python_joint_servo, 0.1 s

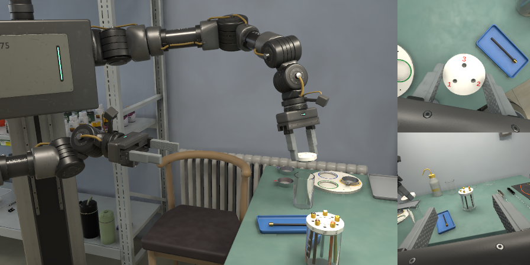R joints 48 -5 -91 92 39 -41 -150, 525 242 1065, 74 67 -3, 68 -74 3, 84. L joints 108 68 -123 75 -57 7 102, 560 630 1003, 33 1 -94, 5 -100 0, 59. Torso joints 798. Camera 1279 -42 1349, -86 42 -28, 45 89 -2
right.servo_j([0.842, -0.096, -1.586, 1.612, 0.684, -0.721, -2.615])
right.gripper.move(0.084)
left.servo_j([1.894, 1.182, -2.148, 1.308, -0.994, 0.124, 1.785])
left.gripper.move(0.059)
torso.move(0.798)

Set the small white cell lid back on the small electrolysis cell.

right.servo_j([0.842, -0.095, -1.587, 1.613, 0.686, -0.720, -2.616])
left.servo_j([1.880, 1.190, -2.145, 1.310, -0.978, 0.113, 1.793])
left.gripper.move(0.049)
